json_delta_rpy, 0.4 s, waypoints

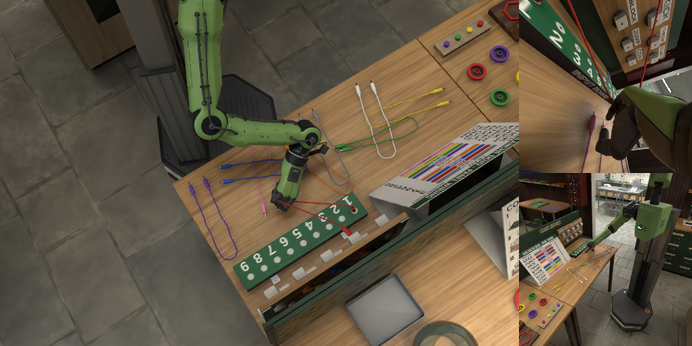R 175 -555 853, -54 -7 -84, -15 -97 18, 9, tips 18 30 107, 18 64 108, 6 44 73, -12 43 69. Base. Camera 129 -1115 2512, 0 36 -93, 99 -16 -6

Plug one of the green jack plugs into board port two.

{"arm": {"position": {"x": 1.1, "y": 0.6, "z": 5.3}, "rotation": {"roll": 1.2, "pitch": 1.5, "yaw": 1.2}, "thumb": {"thumb_x": 0.1, "thumb_y": -0.2, "thumb_z": 0.0}, "index": {"index_x": 0.1, "index_y": -0.7, "index_z": -0.3}, "middle": {"middle_x": 0.0, "middle_y": -0.3, "middle_z": 1.5}, "ring": {"ring_x": 3.2, "ring_y": -4.7, "ring_z": -5.6}}, "base": {"forward": -0.4, "left": 0.0, "turn_left": -0.1}}
